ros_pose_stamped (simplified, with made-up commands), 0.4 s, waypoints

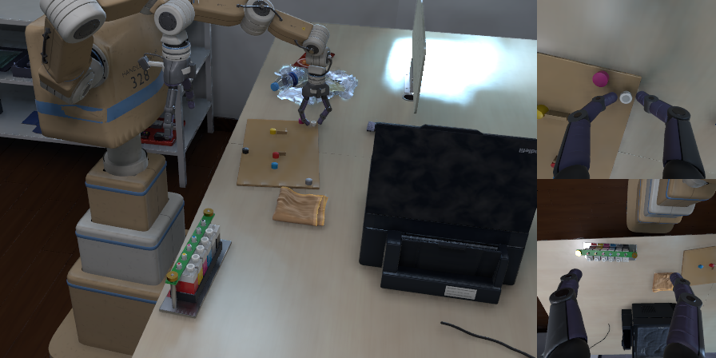R 280 -247 385, 0 0 -100, 0 100 0, 126, tips 0 -74 146, 0 74 147. L 466 490 26, 0 0 -100, 89 45 0, 27, tips 0 22 146, 0 -21 147. Base. Camera 788 -1498 1094, -20 82 -55, 97 25 2
right_pose: {position: {x: 0.2804, y: -0.2471, z: 0.3854}, orientation: {x: 0.000, y: -1.000, z: 0.000, w: 0.001}}
right_gripper: {position: 0.1261}
right_thumb: {thumb_x: 0.0000, thumb_y: -0.0744, thumb_z: 0.1461}
right_index: {index_x: 0.0000, index_y: 0.0737, index_z: 0.1467}
left_pose: {position: {x: 0.4658, y: 0.4903, z: 0.0265}, orientation: {x: 0.522, y: 0.853, z: -0.001, w: 0.001}}
left_gripper: {position: 0.0266}
left_thumb: {thumb_x: 0.0000, thumb_y: 0.0219, thumb_z: 0.1459}
left_index: {index_x: 0.0000, index_y: -0.0213, index_z: 0.1470}
base: {forward: 0.0000, left: 0.0000, turn_left: 0.000}

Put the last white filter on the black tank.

right_pose: {position: {x: 0.2803, y: -0.2470, z: 0.3855}, orientation: {x: 0.000, y: -1.000, z: -0.001, w: 0.001}}
right_index: {index_x: 0.0000, index_y: 0.0736, index_z: 0.1468}
left_pose: {position: {x: 0.4664, y: 0.4905, z: 0.0258}, orientation: {x: 0.522, y: 0.853, z: 0.000, w: 0.002}}
left_gripper: {position: 0.0159}
left_thumb: {thumb_x: 0.0000, thumb_y: 0.0169, thumb_z: 0.1459}
left_index: {index_x: 0.0000, index_y: -0.0153, index_z: 0.1460}
base: {forward: -0.0001, left: 0.0002, turn_left: 0.000}
